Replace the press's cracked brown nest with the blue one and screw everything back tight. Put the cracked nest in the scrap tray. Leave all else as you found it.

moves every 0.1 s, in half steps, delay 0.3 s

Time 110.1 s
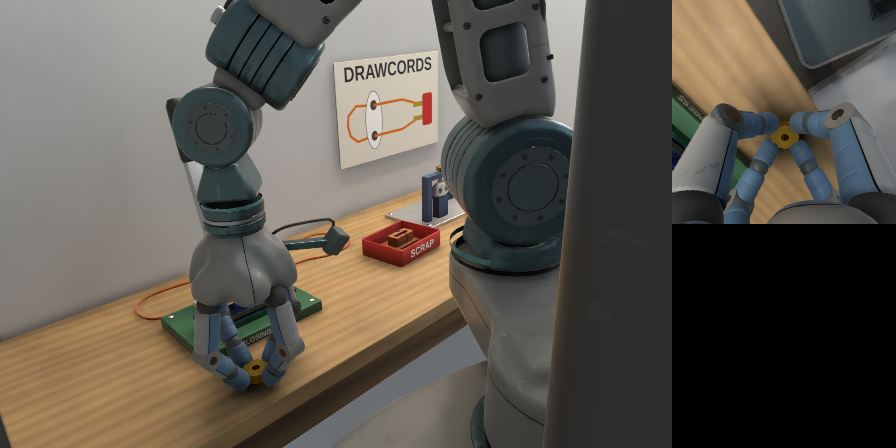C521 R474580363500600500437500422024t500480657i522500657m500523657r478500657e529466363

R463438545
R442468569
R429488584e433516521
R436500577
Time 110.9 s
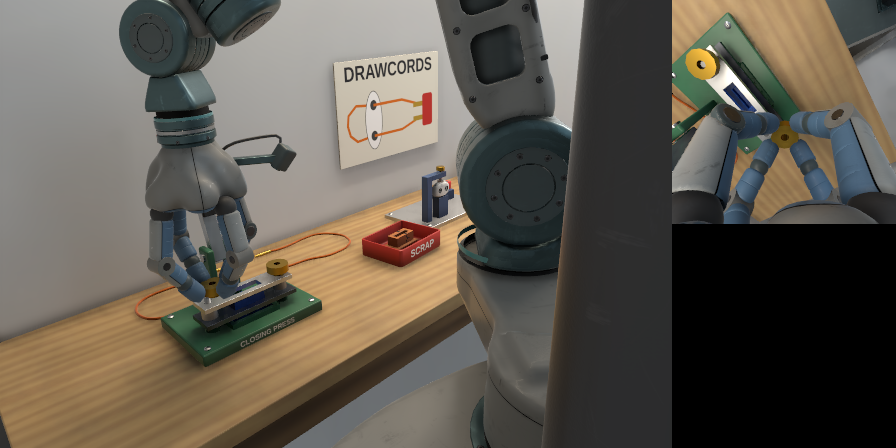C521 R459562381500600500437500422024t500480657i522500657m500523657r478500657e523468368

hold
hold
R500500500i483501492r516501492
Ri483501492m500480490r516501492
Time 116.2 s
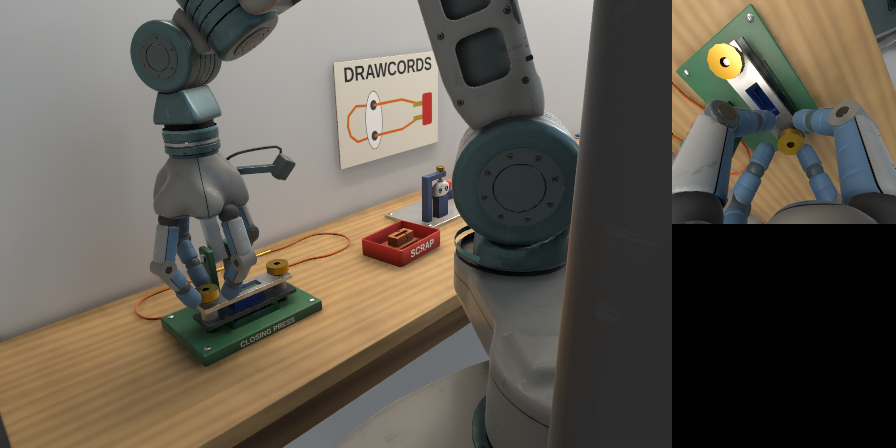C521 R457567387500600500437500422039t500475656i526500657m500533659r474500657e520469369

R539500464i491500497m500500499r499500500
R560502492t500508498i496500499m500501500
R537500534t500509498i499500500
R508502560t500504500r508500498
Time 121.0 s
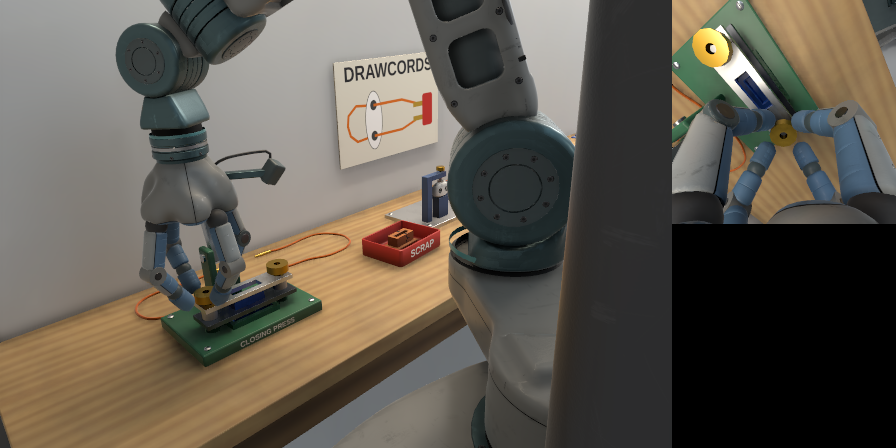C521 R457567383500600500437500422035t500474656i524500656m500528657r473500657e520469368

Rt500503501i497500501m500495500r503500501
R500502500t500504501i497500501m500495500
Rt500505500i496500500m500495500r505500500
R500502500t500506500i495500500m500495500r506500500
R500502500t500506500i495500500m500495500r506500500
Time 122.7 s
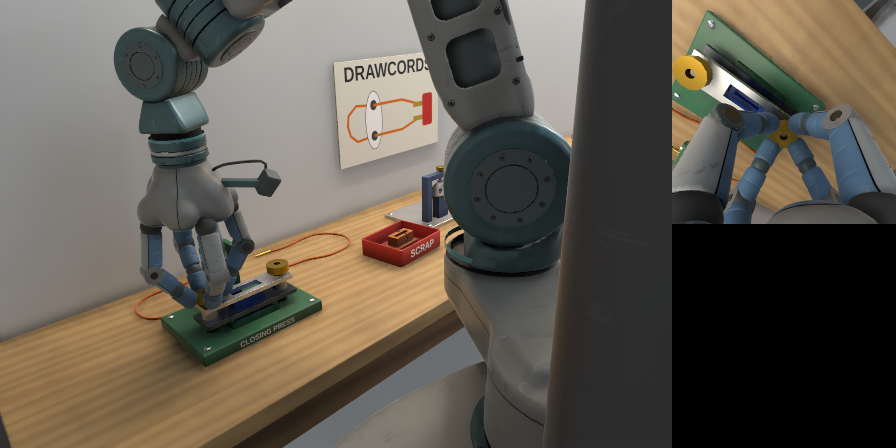C521 R457568383499600504412501453021t500480657i520500656m500519657r480500657e520468367

R500500500500566503500e503504502
R500500500499566504500
R501500498499566504500
R500500497500566503500
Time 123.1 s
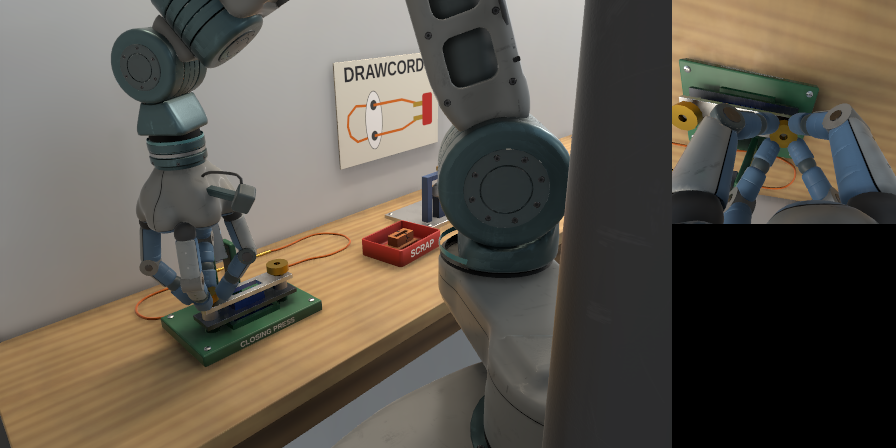C521 R457568383500600505400500499021t500480657i520500656m500519657r480500657e520468367

R500500497500566503500
R501500498499566504500
R501500498499566504500
R500500497500566503500
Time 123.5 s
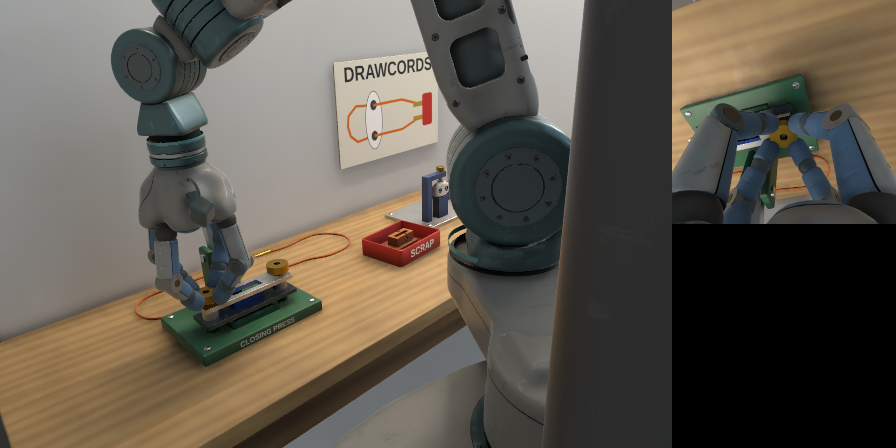C521 R457568383499600505411497545021t500480656i520500656m500520657r480500657e520468367

R500500497500566503500
R500500497499564504500
R500500497499550504500t500526485m500461471r539500471
R498500499500536503500
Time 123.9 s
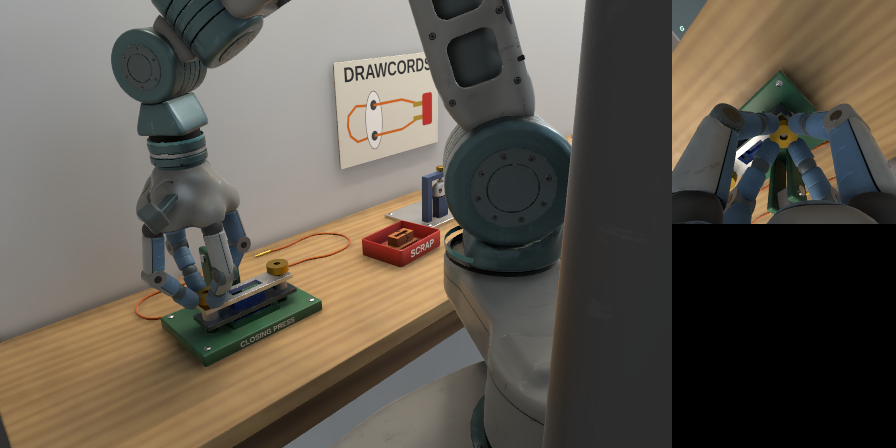C521 R457568383500600505440495580021t500480656i520500656m500520657r480500657e520468367

R498500499500526500500
R500498497500524500500
R500500497500524503500
R500500500500498500500
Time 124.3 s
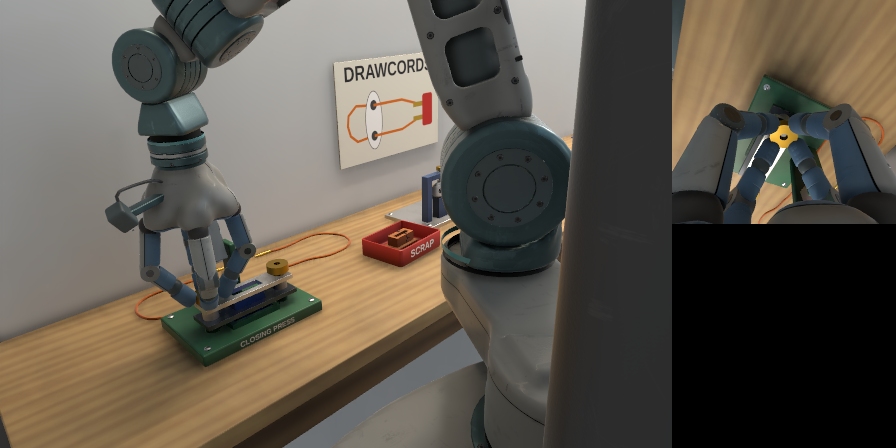C521 R457568383500600505464495593021t500480656i520500656m500520657r480500657e519468367

hold
hold
hold
hold
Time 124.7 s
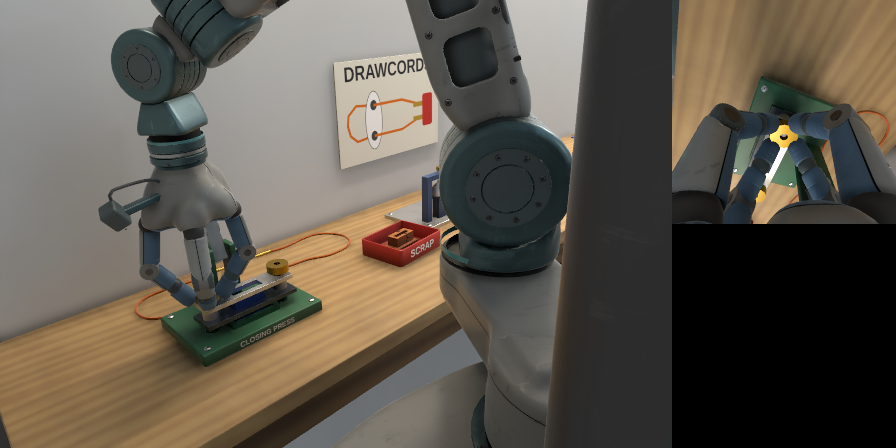C521 R457568383500600505466495594021t500480656i520500656m500520657r480500657e519468367

R501500498503502500500t500522488i467500478m500466476r535500476
R501502498504502501500t500510496i485500493m500484492r516500492
R501500498507502500500t500499500i501500500m500501500r499500500
R501496498507500500500t500497500i503500500m500503500r497500500
R500484500t500495500i504500500m500504500r496500500
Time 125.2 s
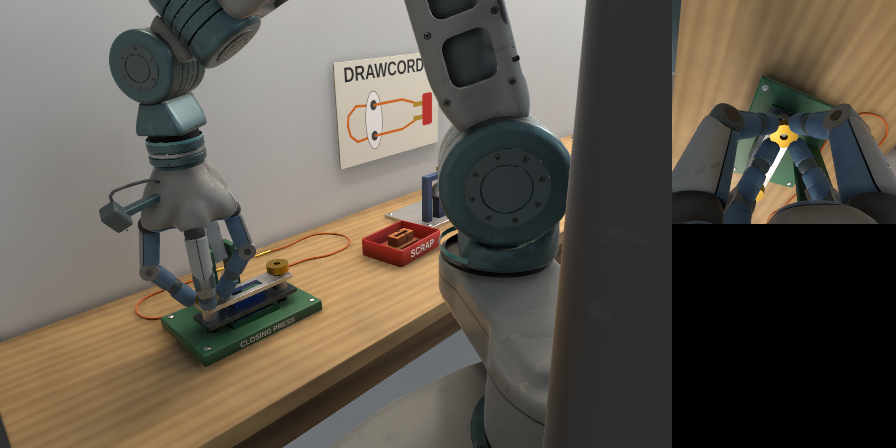C521 R457568383500600506467494594021t500480656i520500657m500520657r480500657e519468366

R500472500t500492500i507500499m500507499r492500499
R503472500500492500500t500494501i506500500r493500500
R511480498498478499500
R528490496498446496500m500502500r498500500
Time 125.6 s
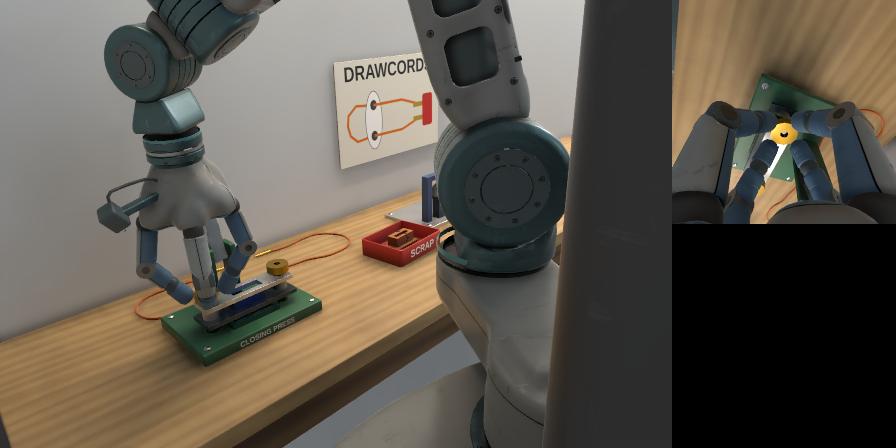C521 R457565383500600509466491594032t500474657i525500657m500525657r475500657e521467365

R544496497499416494500
R553500502499396494500
R556500508497386493500
R552500520497382493500
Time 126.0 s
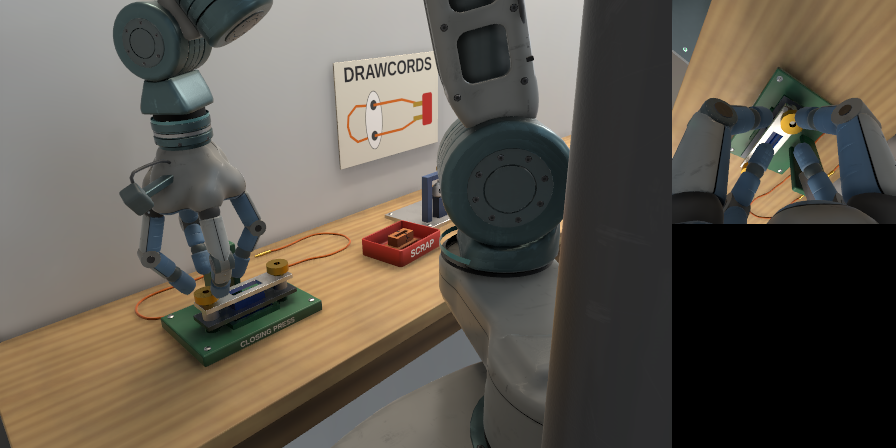C521 R463562382499600508435493576040t500470658i529500657m500529657r470500657e527466365

R546500531499382494500
R535500543501382496500
R524500549500382497500
R513500554501384498500
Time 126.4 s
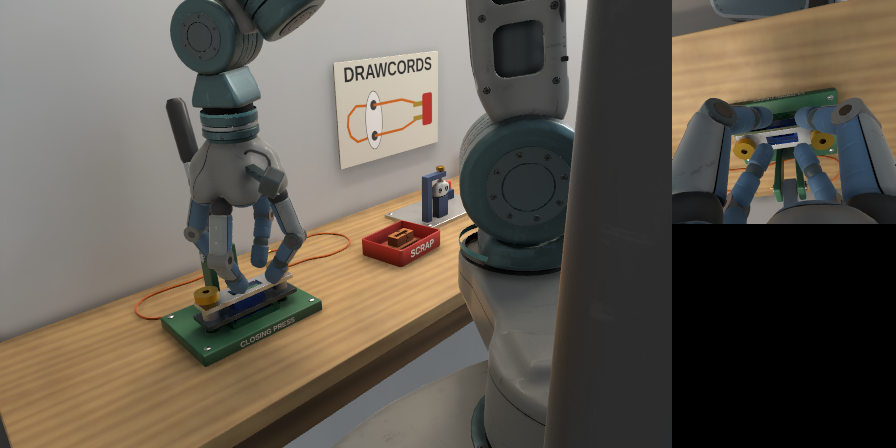C521 R473562386497600505400497503040t500470658i529500657m500529657r470500657e538466365

R506500554501394498500
R501502540503420500500
R500508524503452500500
R500520510502478501500
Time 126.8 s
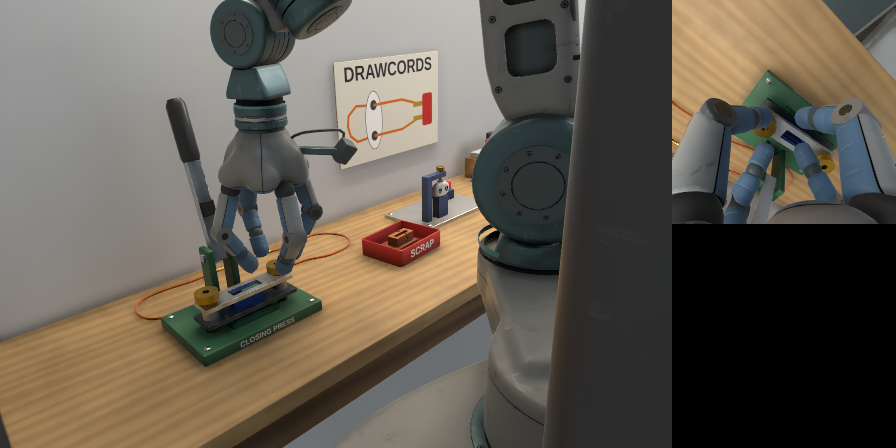C521 R477562397495600502430498429040t500470658i529500657m500529657r470500657e539466367

R500528503
R500524500
R501514498
hold
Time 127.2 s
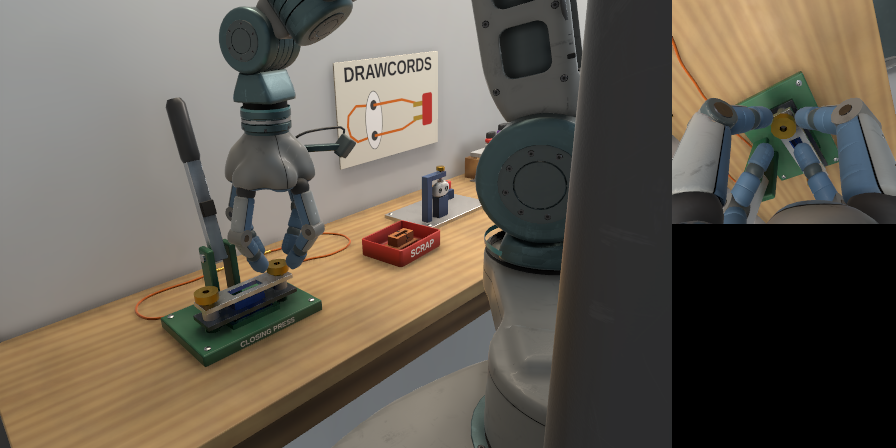C521 R477566400494600501448498415040t500470658i529500657m500529657r470500657e537467369

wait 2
R499498502t500505500i496500500m500496500r504500500
hold
Rt500505500r504500501
Rt500505500i496500501m500496501r504500501
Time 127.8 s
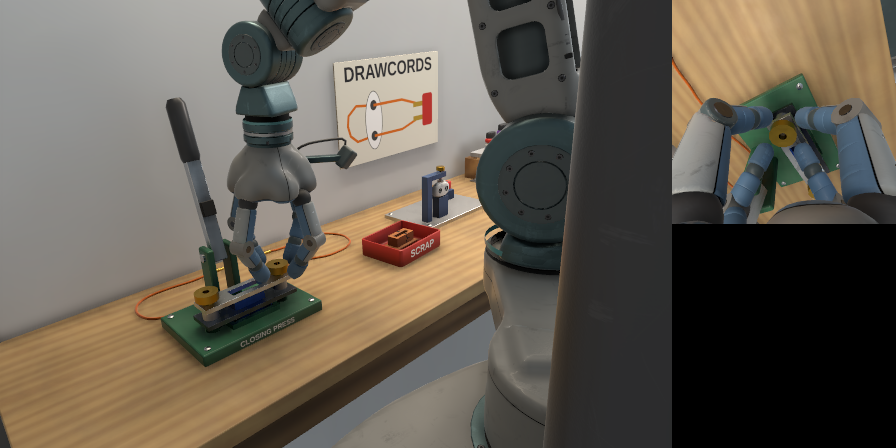C521 R477567400494600502447498415040t500471658i529500657m500529657r470500657e536467370

Rt500505500i496500501m500496501r505500500
R500502500t500501500i496500501m500496501r506500500
Ri494500500m500494500r506500500
Ri499500499m500494499r503500499
